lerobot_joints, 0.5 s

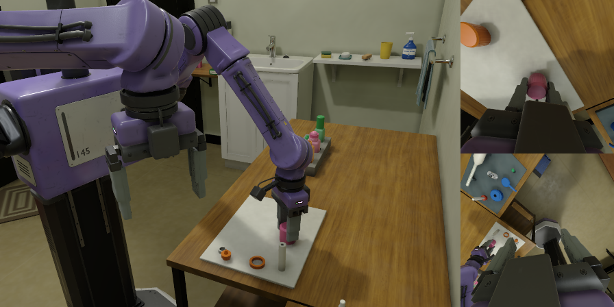R joints 138 20 50 72 102 110 -159, 556 -150 329, 0 0 -100, -36 -93 0, 94. L joints 133 -11 -5 97 31 -44 61, 522 222 40, 0 0 -100, 87 -50 0, 39. Torso joints 686. Base. Camera 921 -404 595, -62 66 -43, 74 67 -3
{"right_j1.pos": 138.0, "right_j2.pos": 20.2, "right_j3.pos": 50.1, "right_j4.pos": 71.7, "right_j5.pos": 102.0, "right_j6.pos": 109.7, "right_j7.pos": -159.5, "right_grip.pos": 100, "left_j1.pos": 133.5, "left_j2.pos": -11.5, "left_j3.pos": -5.0, "left_j4.pos": 97.2, "left_j5.pos": 30.7, "left_j6.pos": -44.1, "left_j7.pos": 61.1, "left_grip.pos": 42, "t1.pos": 686.1, "forward.pos": 0.0, "left.pos": 0.0, "turn_left.pos": 0.0}

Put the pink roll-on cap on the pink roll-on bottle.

{"right_j1.pos": 138.0, "right_j2.pos": 20.1, "right_j3.pos": 50.1, "right_j4.pos": 71.6, "right_j5.pos": 102.0, "right_j6.pos": 109.7, "right_j7.pos": -159.5, "right_grip.pos": 100, "left_j1.pos": 143.5, "left_j2.pos": -8.0, "left_j3.pos": -12.9, "left_j4.pos": 106.5, "left_j5.pos": 34.1, "left_j6.pos": -47.7, "left_j7.pos": 69.2, "left_grip.pos": 37, "t1.pos": 686.2, "forward.pos": 0.0, "left.pos": 0.0, "turn_left.pos": 0.0}
